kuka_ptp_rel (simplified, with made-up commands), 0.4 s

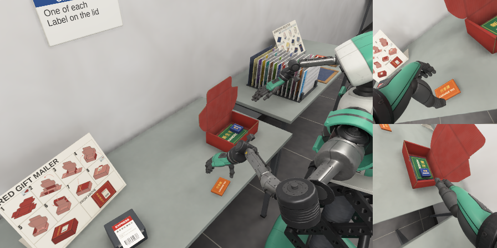R joints 106 87 -106 118 93 -50 -10, 445 -302 150, -5 -3 -100, 79 62 -6, 30, tips 55 104 74, 27 143 97, 5 154 102, -18 145 98, -40 123 85. L joints 103 84 -117 130 42 -53 69, 439 281 94, 2 -4 -100, -100 -6 -1, 77, tips 15 0 124, 21 -92 125, 4 -93 125, -12 -94 121, -28 -94 107. Torso joints 252. Base. Camera 62 977 930, 50 -63 -59, -81 -59 -6

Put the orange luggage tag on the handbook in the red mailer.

R: PTP_REL {A1 0.09, A2 0.03, A3 0.08, A4 0.05, A5 0.03, A6 -0.12, A7 0.04}
R: GRIP(29.2)
L: PTP_REL {A1 -0.63, A2 -4.00, A3 -7.56, A4 -3.76, A5 -8.69, A6 4.31, A7 8.57}
L: GRIP(70.2)
L: SET_thumb({thumb_x 0.0, thumb_y -3.5, thumb_z 0.0})
L: SET_index({index_x 0.0, index_y 2.7, index_z 0.0})
L: SET_middle({middle_x 0.0, middle_y 1.8, middle_z 0.0})
L: SET_ring({ring_x 0.1, ring_y 2.1, ring_z -0.1})
L: SET_little({little_x 0.0, little_y 0.8, little_z 0.9})
